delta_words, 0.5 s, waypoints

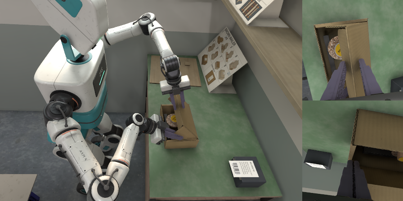R 186 795 473, 84 54 7, -9 1 100, 2. L 182 717 602, 28 96 -6, 96 -28 9, 31. Base. Camera 897, 4 75 66, 100 -6 0

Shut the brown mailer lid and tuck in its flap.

R right 1 near 1 tipaway 0 open 16 L right 2 down 5 away 1 tipaway 0 close 1 B500500500
